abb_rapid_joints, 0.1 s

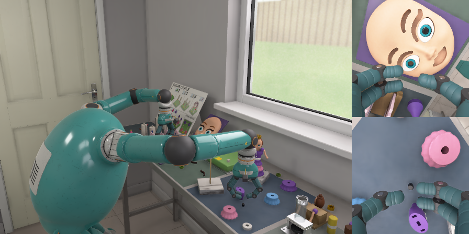R joints 91 110 -71 99 105 -82 -128, 432 -515 40, -1 -2 -100, -76 64 0, 16, tips 0 -17 130, 12 16 131, -12 16 131. L joints 111 55 -61 116 -80 99 -73, 420 82 78, -1 0 -100, -94 -35 1, 20, tips 0 19 130, 12 -18 131, -12 -17 131. Torso joints 387. Base. Camera -289 -1266 675, 48 83 -30, 86 -50 -1
T_ROB_R: MoveAbsJ [91.0,110.2,-71.1,98.8,104.9,-82.4,-128.2], vmax, fine, tool0;
T_ROB_R: g_MoveTo 15.9;
T_ROB_R: Set_thumb [0.0,-17.0,129.8];
T_ROB_R: Set_index [11.5,16.2,131.0];
T_ROB_R: Set_middle [-11.5,15.7,130.9];
T_ROB_L: MoveAbsJ [110.6,55.1,-61.2,116.1,-79.9,99.5,-72.8], vmax, fine, tool0;
T_ROB_L: g_MoveTo 19.7;
T_ROB_L: Set_thumb [0.0,19.3,129.7];
T_ROB_L: Set_index [11.5,-17.6,130.6];
T_ROB_L: Set_middle [-11.5,-17.5,130.9];
Set_torso [386.6];
Set_base [0.0,0.0,0.0];

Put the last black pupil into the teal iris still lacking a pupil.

T_ROB_R: MoveAbsJ [88.5,109.4,-72.6,99.4,104.1,-78.2,-127.8], vmax, fine, tool0;
T_ROB_R: g_MoveTo 15.7;
T_ROB_R: Set_thumb [0.0,-17.0,129.7];
T_ROB_R: Set_index [11.5,16.2,131.1];
T_ROB_R: Set_middle [-11.5,16.1,130.9];
T_ROB_L: g_MoveTo 19.2;
T_ROB_L: Set_thumb [0.0,19.6,129.7];
T_ROB_L: Set_index [11.5,-17.0,130.5];
T_ROB_L: Set_middle [-11.5,-16.9,130.8];
Set_base [-0.1,-0.2,0.0];
